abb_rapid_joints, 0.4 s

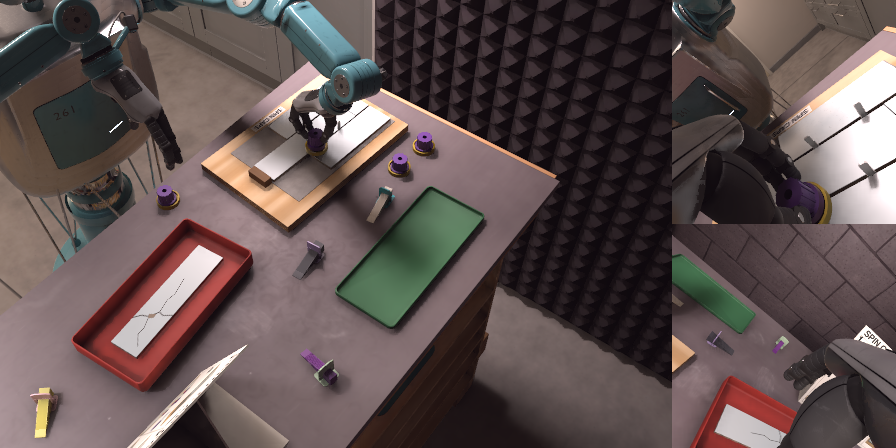R joints 129 18 -80 96 -98 98 -103, 509 -27 250, 0 0 -100, 100 0 0, 96, tips 15 -12 123, 21 106 124, 4 106 125. L joints 119 18 -138 36 149 -116 -156, 550 288 69, -1 0 -100, 97 25 -1, 21, tips 15 -28 124, 24 -64 125, 7 -64 125. Torso joints 225. Base. Camera 1367 -391 1130, -46 41 -79, 69 72 -3
T_ROB_R: MoveAbsJ [129.0,17.6,-80.0,95.9,-98.4,97.8,-103.1], vmax, fine, tool0;
T_ROB_R: g_MoveTo 96.0;
T_ROB_R: Set_thumb [15.0,-12.0,123.1];
T_ROB_R: Set_index [21.2,105.6,124.3];
T_ROB_R: Set_middle [4.0,106.3,125.3];
T_ROB_L: MoveAbsJ [118.5,18.0,-137.8,36.1,148.6,-115.6,-155.8], vmax, fine, tool0;
T_ROB_L: g_MoveTo 21.4;
T_ROB_L: Set_thumb [14.7,-27.6,123.9];
T_ROB_L: Set_index [24.5,-63.6,125.2];
T_ROB_L: Set_middle [6.7,-64.3,125.4];
Set_torso [224.8];
Set_base [0.0,0.0,0.0];

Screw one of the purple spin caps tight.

T_ROB_L: MoveAbsJ [118.5,18.9,-137.0,36.1,149.8,-115.1,-152.2], vmax, fine, tool0;
T_ROB_L: g_MoveTo 19.5;
T_ROB_L: Set_thumb [14.7,-27.5,123.9];
T_ROB_L: Set_middle [6.8,-64.4,125.5];
Set_base [0.1,0.0,0.0];
